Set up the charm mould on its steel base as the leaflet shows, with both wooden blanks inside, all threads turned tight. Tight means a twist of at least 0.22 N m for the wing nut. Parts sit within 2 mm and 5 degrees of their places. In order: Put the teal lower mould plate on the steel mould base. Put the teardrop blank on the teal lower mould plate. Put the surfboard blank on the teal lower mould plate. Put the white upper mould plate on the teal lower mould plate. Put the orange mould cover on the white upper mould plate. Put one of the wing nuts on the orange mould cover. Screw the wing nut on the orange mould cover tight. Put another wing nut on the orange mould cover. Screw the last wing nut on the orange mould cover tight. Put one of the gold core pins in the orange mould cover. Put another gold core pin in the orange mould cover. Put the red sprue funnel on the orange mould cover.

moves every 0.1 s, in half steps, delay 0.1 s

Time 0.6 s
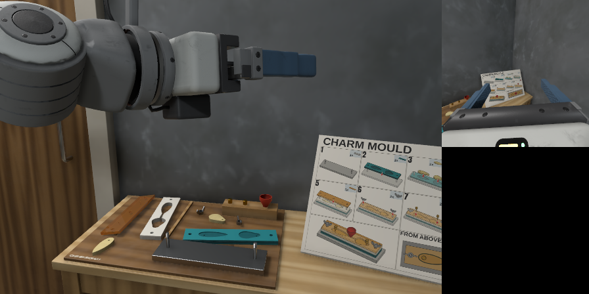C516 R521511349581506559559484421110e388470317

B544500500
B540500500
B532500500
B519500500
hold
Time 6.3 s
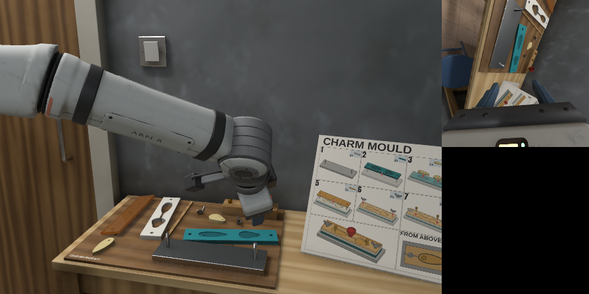C516 R518579408507571570460438568072e431512338

R486534546469432460500
R486534546471432461500
R488532547470432463500
R488530547470432463500
R491532545472432463500
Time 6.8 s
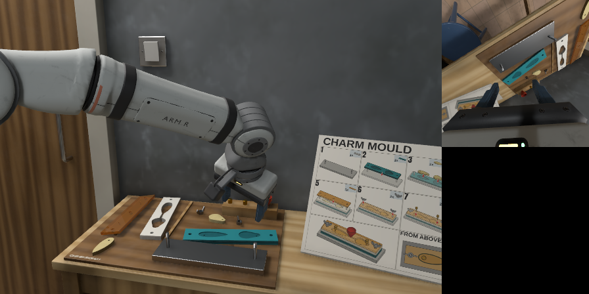C516 R515587420499587549411476540072e438514347

R492532544474430464500
R491532545474430466500
R491532545471428467500
R493530546471428467500
R493530546473428468500
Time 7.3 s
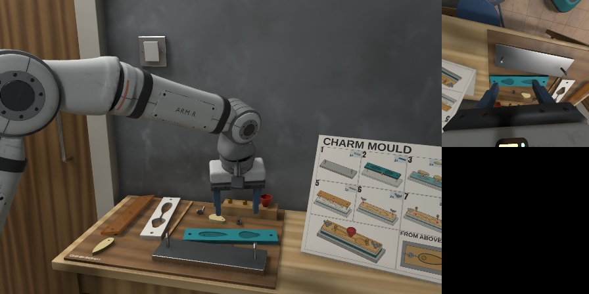C516 R512595431503596527402509481072e442518358

R493530546472430469500
R495532547472430469500
R497532547470428471500
R495532547470428471500
R494532549468428470500
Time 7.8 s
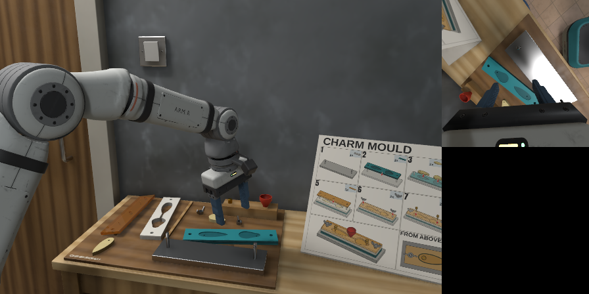C516 R511603443518598509437518425072e443523370

R494532549468430470500
R497532546469436473500
R499530540474446476500
R499528529480460483500
R497524520487474489500
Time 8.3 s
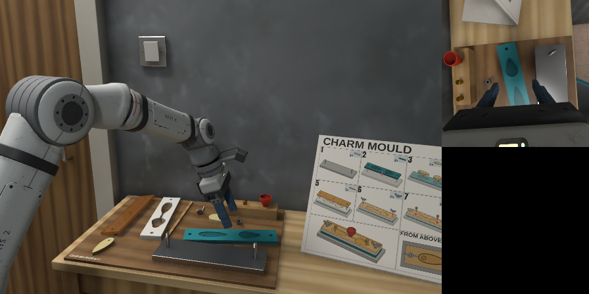C516 R510611454539592499489504401072e441528380

R499512510494486494500
R499504502
hold
hold
hold
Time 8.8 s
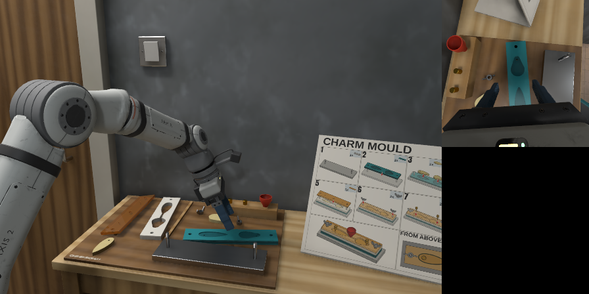C516 R510614456542591499498500400072e441529381

R502512494
R503528491
R502540488500502500500
R501540490
R500534494
R501524498
